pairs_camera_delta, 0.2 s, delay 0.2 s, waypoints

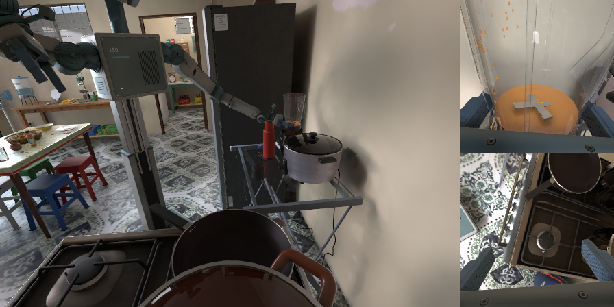R -461 -182 554, 46 86 24, 34 8 -94, 110. L 420 -209 1443, 94 21 -27, -33 41 -85, 103. Camera 1422, -6 -91 -42

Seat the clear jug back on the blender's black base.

R: position x=-1 y=+0 z=+0 rotation rx=+0.0 ry=+0.1 rz=-0.1 | L: position x=+0 y=+5 z=+3 rotation rx=-0.1 ry=+0.1 rz=-0.2 grip=-10
